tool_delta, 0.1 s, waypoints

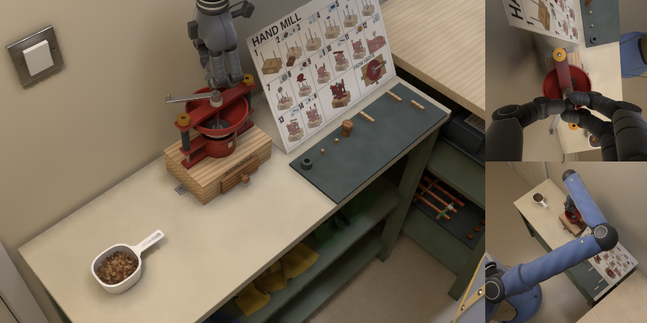R -52 819 884, 0 100 0, 46 0 -89, 0, tips 0 -12 158, 15 15 160, -15 2 158. Base. Camera 1095, 0 78 63, 100 0 0

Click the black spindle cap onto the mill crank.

R496498521t500509495i500483489m500501501 B500500500
